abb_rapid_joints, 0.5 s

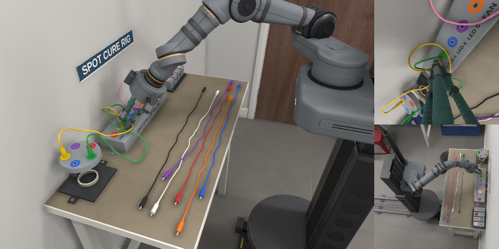R joints 58 -96 64 67 -49 23 87, 688 200 78, 57 15 -80, -21 -92 -32, 19. Torso joints 770. Base. Camera 234 837 632, 26 -75 -61, -95 -32 -1
MoveAbsJ [58.3,-95.9,64.1,66.7,-48.7,23.2,87.2], vmax, fine, tool0;
g_MoveTo 19.4;
Set_torso [770.2];
Set_base [0.0,0.0,0.0];

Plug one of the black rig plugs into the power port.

MoveAbsJ [56.5,-94.5,58.0,73.4,-45.5,24.5,81.1], vmax, fine, tool0;
g_MoveTo 23.2;
Set_base [0.1,0.0,0.0];
